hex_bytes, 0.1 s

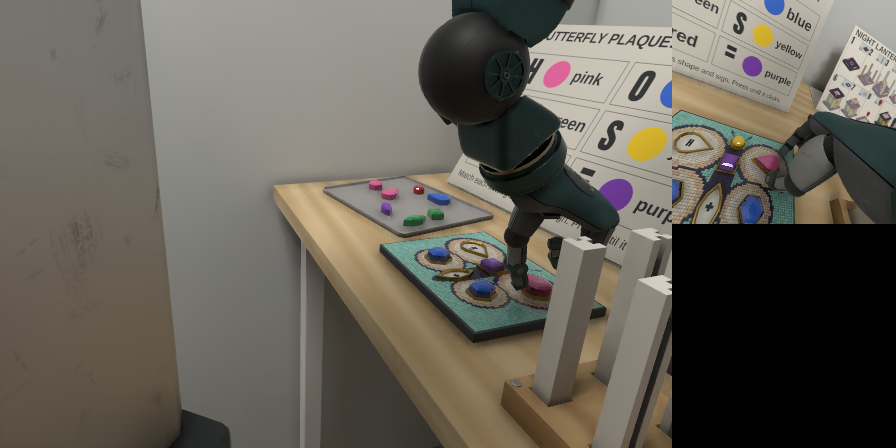R 210 227 446, -1 97 23, 100 0 4, 16, tips 15 25 124, 15 69 125, 7 43 71. Base. Camera 262, 1 37 93, 100 -3 0

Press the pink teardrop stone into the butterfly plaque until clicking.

8297C97C985E809826D538008008008008008008017FE80F800800800
